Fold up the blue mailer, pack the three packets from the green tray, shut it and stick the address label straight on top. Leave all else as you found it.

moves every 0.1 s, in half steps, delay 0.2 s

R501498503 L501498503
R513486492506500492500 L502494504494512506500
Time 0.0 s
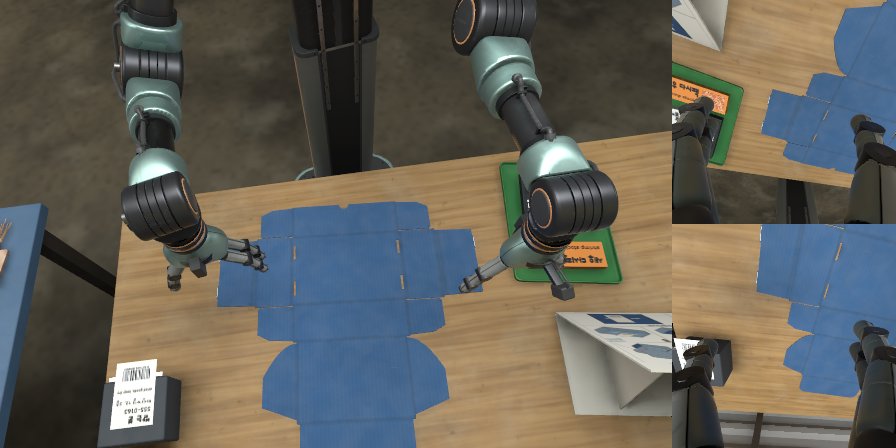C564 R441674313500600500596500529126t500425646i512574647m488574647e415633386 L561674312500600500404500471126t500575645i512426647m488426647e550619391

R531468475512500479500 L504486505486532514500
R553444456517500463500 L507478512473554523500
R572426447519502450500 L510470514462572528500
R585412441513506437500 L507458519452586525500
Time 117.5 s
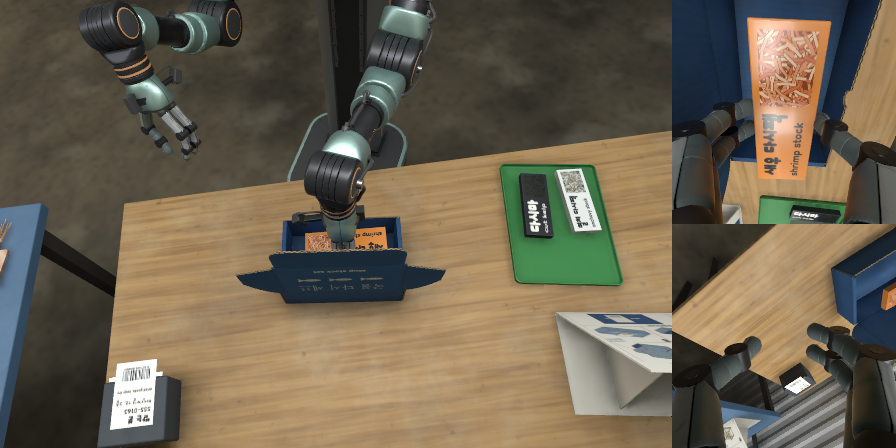C564 R412675377519591463589468467043t500469645i512530646m488529646e421670459 L490701337502600500497500600052t500536645i512466646m488466647e516654411

L503498502499500502500
hold
hold
hold
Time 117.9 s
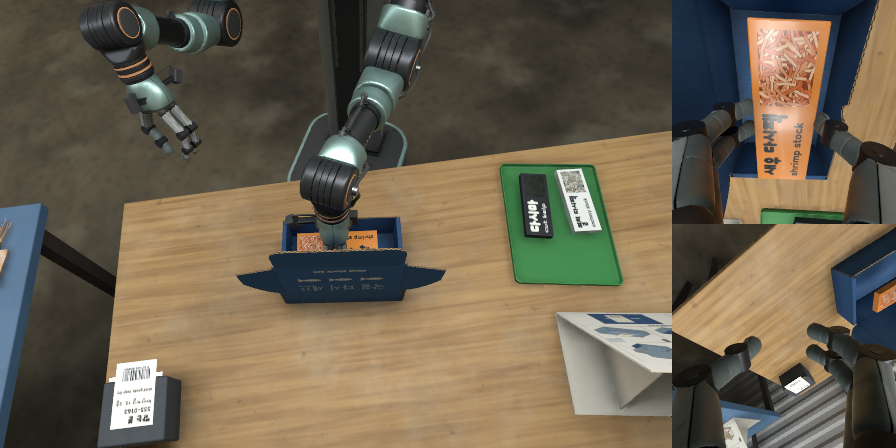C564 R412675377519591463589468467043t500469645i512530646m488529646e421670459 L489701337500600500498500600052t500536645i512466646m488466647e516655411

hold
hold
L503500502
hold
L502498501
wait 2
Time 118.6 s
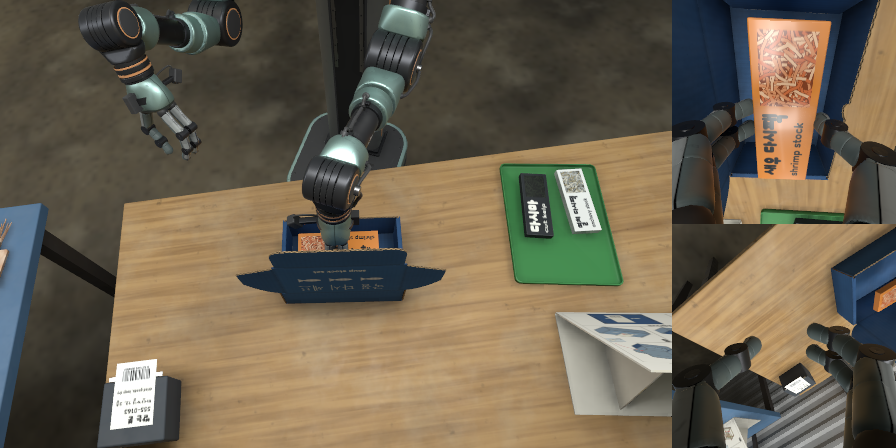C564 R412675377519591463589468467043t500469645i512530646m488529646e421670459 L490702337500600500498500600052t500536645i512466646m488466647e516655411

L506522499
L508546496
L509566497500498500500
L505570496
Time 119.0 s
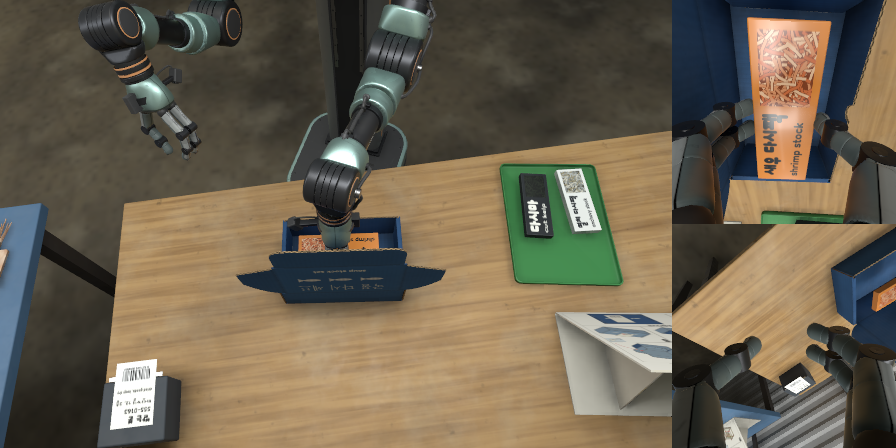C564 R412675377519591463589468467043t500469645i512530646m488529646e421670459 L490707336500600500498500600052t500536645i512466646m488466647e517655411

L503574499
L501564503
L501548503
L501532503
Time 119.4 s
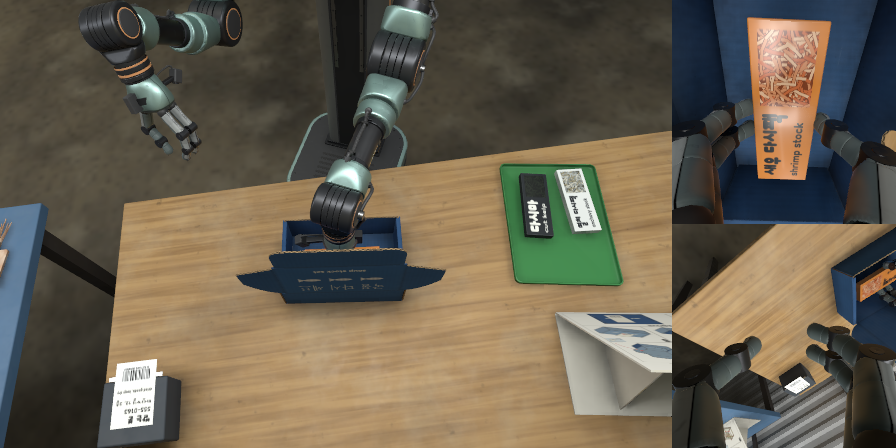C564 R412675377519591463589468467043t500469645i512530646m488529646e421670459 L491721335500600501497499600052t500536645i512466646m488466647e518654410

L501514503
L501504503
hold
hold
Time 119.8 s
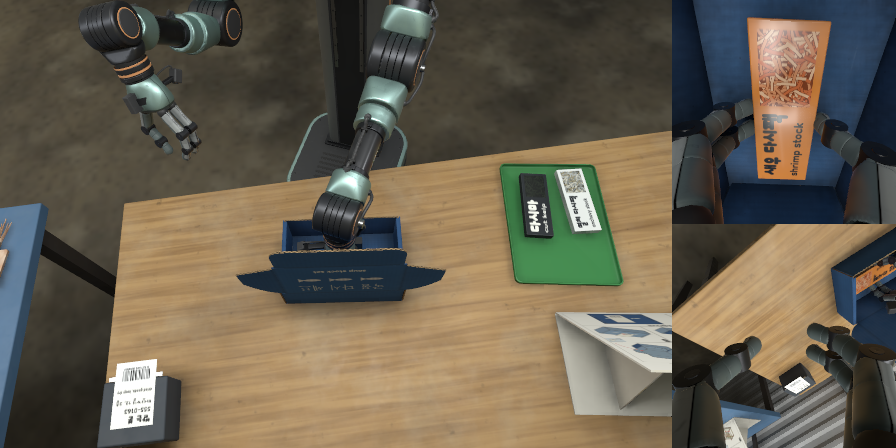C564 R412675377519591463589468467043t500469645i512530646m488529646e421670459 L491726335500600500497500600052t500536645i512466646m488466647e518653409

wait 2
Lt500494499i500505499m500505499
Lt500499500i500501500m500501500
Lt500502500i500498500m500498500
Lt500503500i500497500m500497500
Lt500503500i500496500m500496500
Lt500507500i500493500m500492500
Lt500507500i500492500m500492500
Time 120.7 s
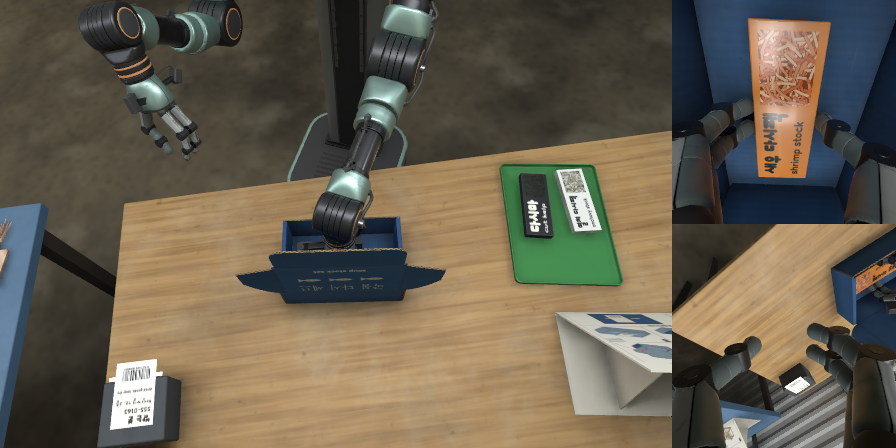C564 R412675377519591463589468467043t500469645i512530646m488529646e421670459 L491726335500600500497500600059t500539646i512463647m488463647e518653409

hold
hold
hold
hold
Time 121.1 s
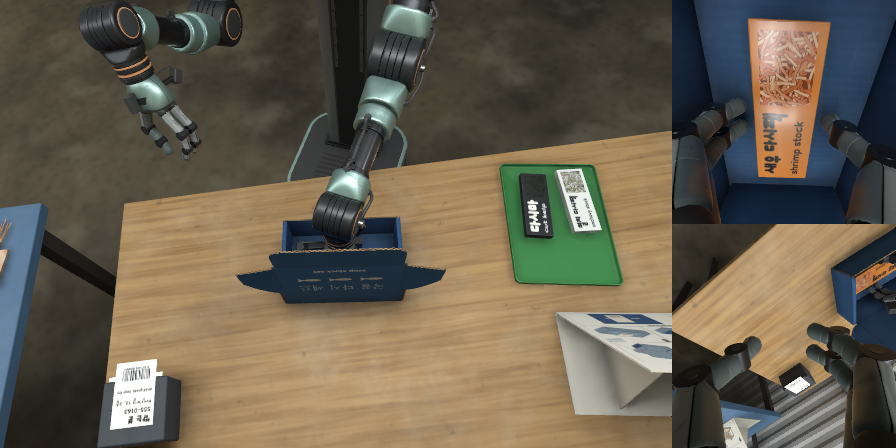C564 R412675377519591463589468467043t500469645i512530646m488529646e421670459 L491726335500600500497500600073t500546646i512455647m488456647e518653409

hold
L501482503
L501454503
L501426503
L502406504
L521408509500494500500
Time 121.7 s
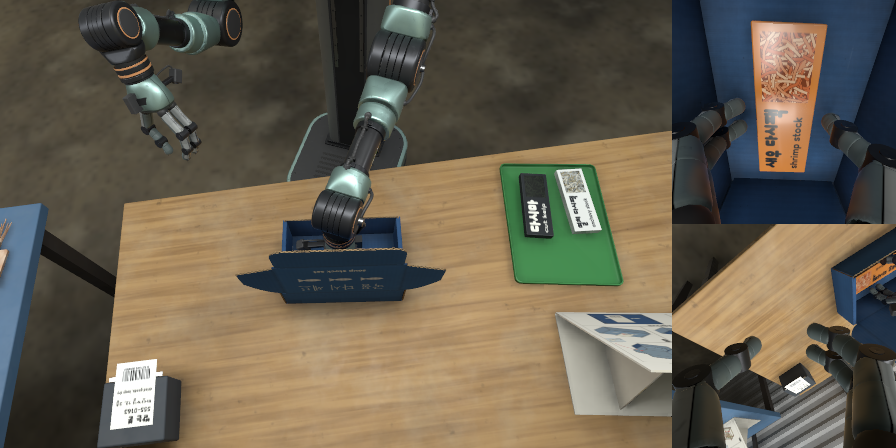C564 R412675377519591463589468467043t500469645i512530646m488529646e421670459 L491720335500600500497500600073t500546646i512455647m488455647e518655411

L551420517503484499500
L590446527503474502500
L619474531504466505500
L635494535502460504500
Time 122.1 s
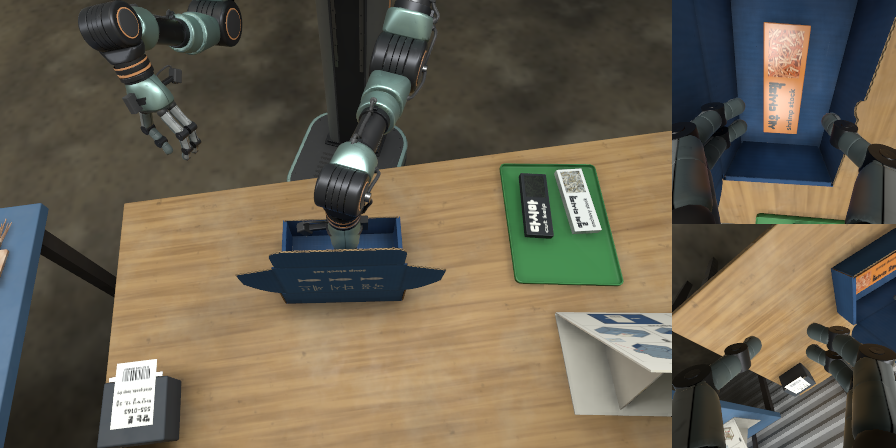C564 R411675377519591463589467467043t500469645i512530646m488529646e421670459 L497703337499600500490500599073t500546646i512455647m488455647e524659413

L639500537499460504500
L638502539498458503500
L635500540498458503500
L635500542499454504500
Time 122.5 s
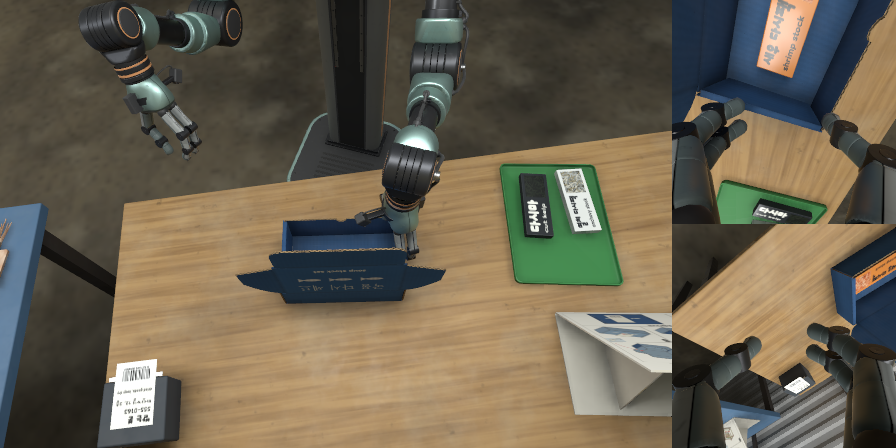C564 R412675377519591463589468467043t500469645i512530646m488529646e421670459 L524702344496600499463499593073t500546646i512455647m488455647e549666420

L633500546502452504500
L630502546506448502500
L630504546510444499500
L628508542514440497500
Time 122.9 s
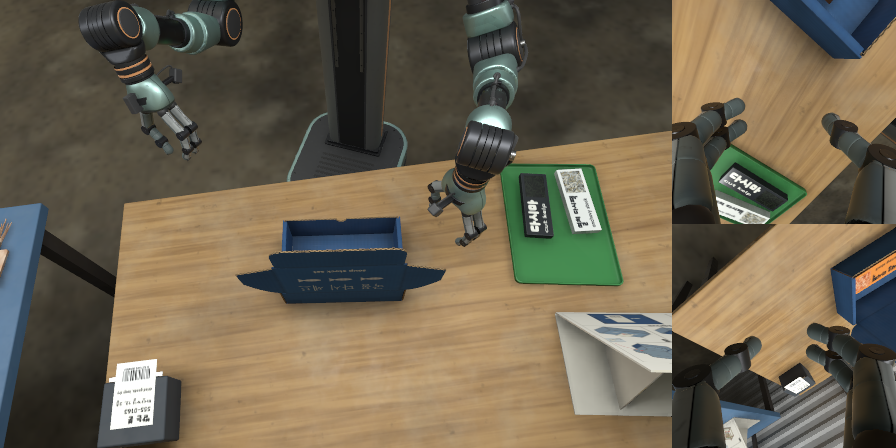C564 R412675377519591463589468467043t500469645i512530646m488529646e421670459 L552702353494600498435498576073t500546646i512455647m488455647e579661430

L631510542518436495500
L625512540518438491500
L619514538518442488500
L604514536516450487500
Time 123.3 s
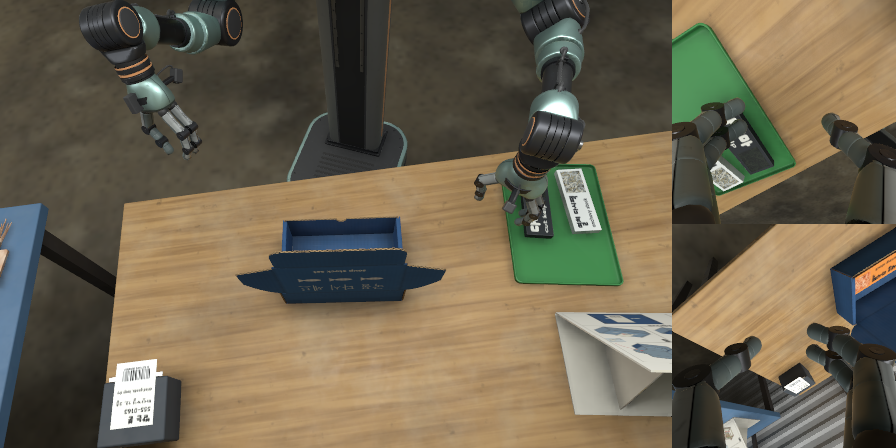C564 R412675377519591463589468467043t500469645i512530646m488529646e421670459 L579704361496600506409494541073t500546646i512455647m488455647e599647436

L579512529512462489500
L549506521510476492500
L521502512
hold
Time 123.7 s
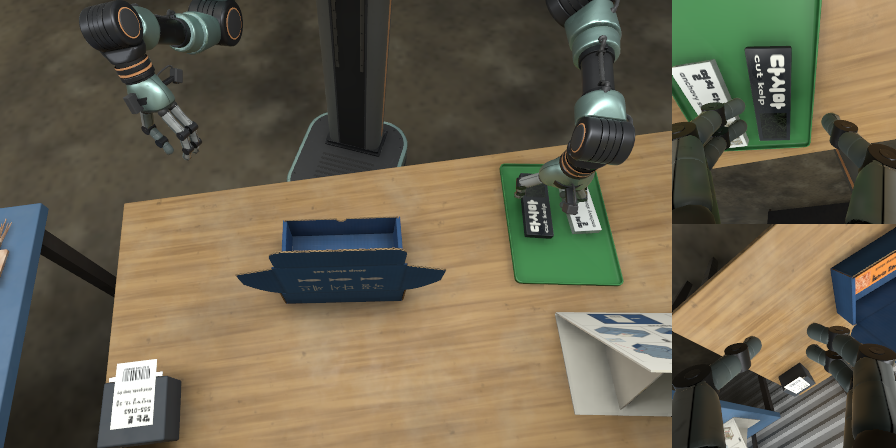C564 R412675377519591463589468467043t500469645i512530646m488529646e420670459 L599708368500599516400499509073t500546646i512455647m488455647e603642438

hold
hold
hold
hold
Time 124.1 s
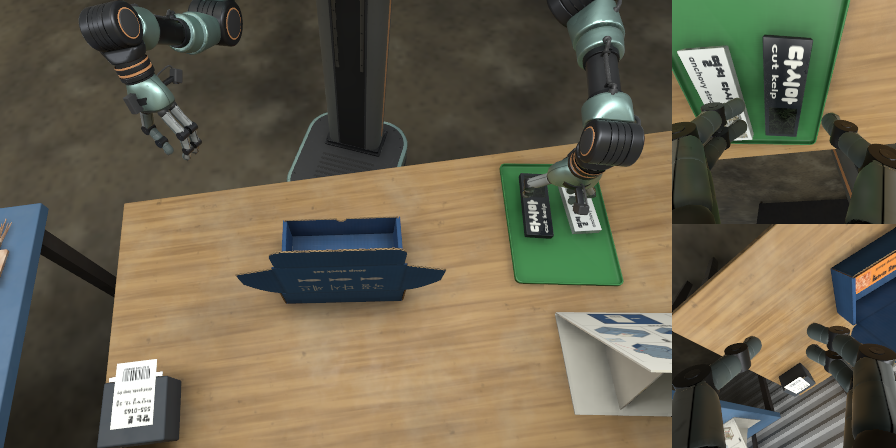C564 R412675377519591463589468467043t500469645i512530646m488529646e420670459 L600708368501598518400500507073t500546646i512455647m488455647e603642438

L498496503
L496496502
hold
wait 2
L499522509
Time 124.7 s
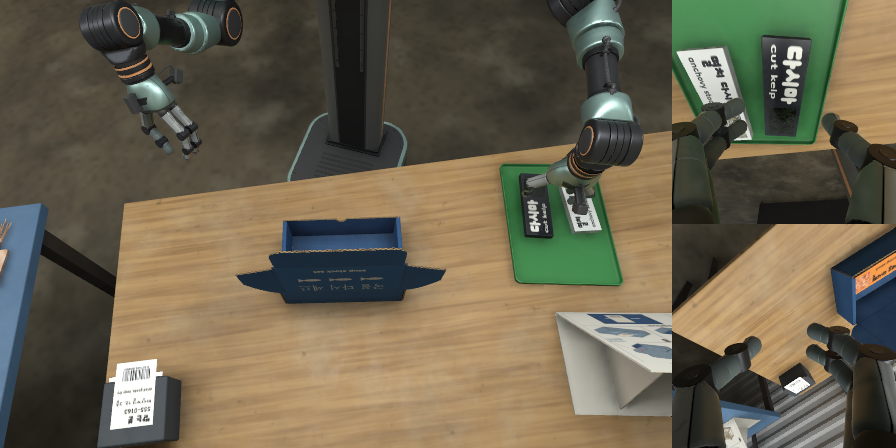C564 R412675377519591463589468467043t500469645i512530646m488529646e421670459 L600708368501598518400500507073t500546646i512455647m488455647e603642437

L500548514498502499500
L501566517
L502566516500502500500
L500558514500502500500
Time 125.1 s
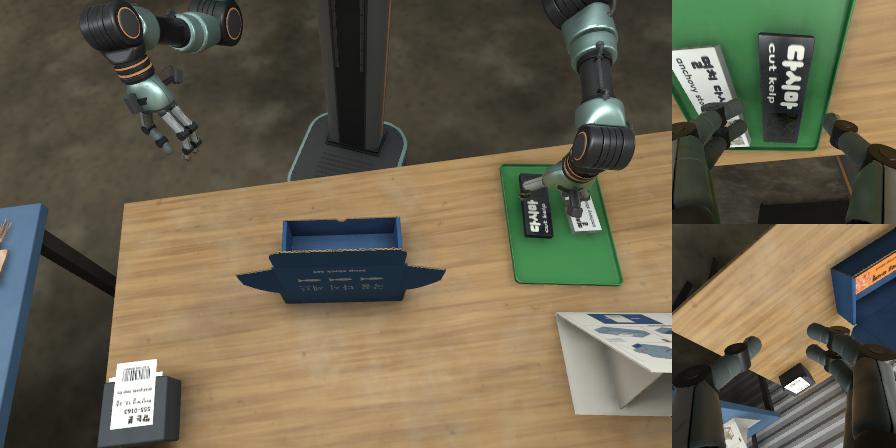C564 R412675377519591463589468467043t500469645i512530646m488529646e421670459 L600716370501599517400500508073t500546646i512455647m488455647e601646439

L499546512
L499524509
hold
hold
